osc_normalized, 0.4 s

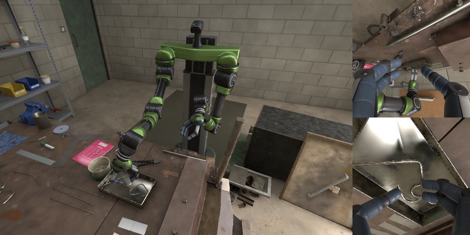R 845 -137 883, 9 11 -99, -76 66 0, 33, tips 0 -25 129, 12 25 130, -12 24 131. L 510 70 974, 63 -40 -67, 62 78 12, 36, tips 0 27 146, 12 -26 147, -12 -26 147. Camera 1288 271 1628, -79 -27 -55, -32 95 0

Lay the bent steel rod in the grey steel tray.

[0.005, -0.018, -0.060, -0.005, -0.010, -0.014, 0.71, 0.000, 0.000, 0.000, 0.000, 0.000, 0.000, 0.000, 0.000, 0.000, 0.000, 0.000, 0.000, 0.000, 0.000, 0.000, 0.42, 0.000, 0.000, 0.000, 0.000, 0.000, 0.000, 0.000, 0.000, 0.000]
